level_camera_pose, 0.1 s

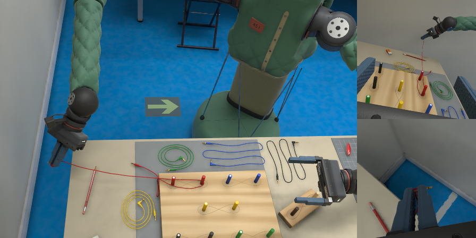R -287 989 564, -41 72 -57, -81 0 58, 6. L 411 870 474, -100 7 3, 2 -6 100, 110. Camera 1122, 7 79 60, 100 -9 0
R428747391459572443419500558006 L603718368400507503502494600110

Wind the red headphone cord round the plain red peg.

R436739388461572443417500556000
